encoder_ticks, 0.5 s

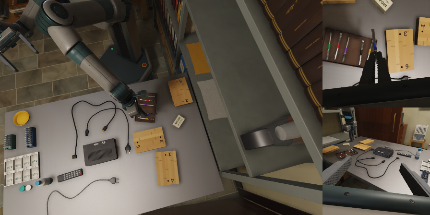R joints 46 29 -19 122 -92 69 -3, 570 -36 269, 25 94 -23, 95 -28 -13, 128. L joints 128 -2 123 105 -132 -37 -119, 494 616 134, -2 32 -95, 68 70 22, 7. Torso joints 591. Base. Camera 652 824 1053, -25 -14 -96, -49 87 0
2575,2379,1831,3437,999,2831,2011,128,3503,2029,3453,3246,545,1622,699,7,591,0,0,2048

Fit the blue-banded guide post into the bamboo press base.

2575,2379,1831,3437,999,2831,2010,128,3562,2165,3450,3129,653,1607,777,0,592,0,0,2048
